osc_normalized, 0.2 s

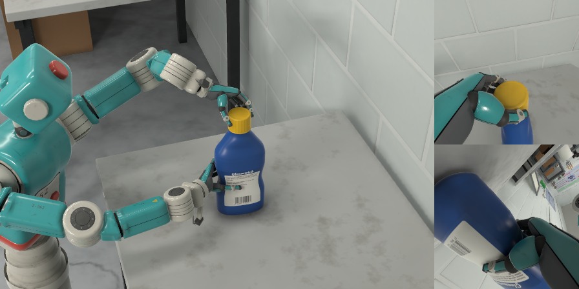R 465 220 848, 73 67 -12, -67 74 3, 51, tips 9 -4 82, 13 57 83, 2 57 84, -9 59 81, -20 81 56. L 477 227 1014, 63 -32 -71, -49 -87 -5, 41, tips 13 -5 82, 15 -55 83, 2 -56 82, -10 -53 80, -18 -53 72. Camera 1043 -864 1930, -39 68 -63, 88 48 -2

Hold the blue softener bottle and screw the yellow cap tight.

[-0.002, 0.001, 0.001, 0.000, 0.000, 0.000, -0.15, 0.000, 0.000, 0.000, 0.000, 0.000, 0.000, 0.000, 0.000, 0.000, 0.000, 0.000, 0.000, 0.000, 0.000, 0.000, -0.002, -0.006, -0.006, -0.012, 0.010, -0.329, 0.15, -0.007, 0.001, 0.004, 0.000, 0.000, 0.000, 0.000, 0.000, 0.000, 0.001, 0.007, -0.002, 0.000, 0.000, 0.000]
